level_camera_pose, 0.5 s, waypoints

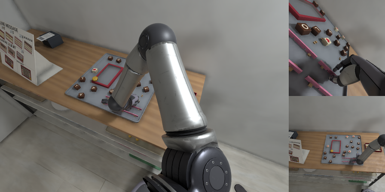R -65 604 413, 4 100 7, 49 -8 87, 5, tips 12 27 105, 13 51 105, 6 37 62, -8 34 55. Base. Head -46 52. Camera 1426, 0 78 62, 100 0 0
R484651353504600507549492587005t500500500i500500500m500500500r500500500 B500500500 E500500

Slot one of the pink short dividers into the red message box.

R484651353504600507549492587000t500506500i500495500
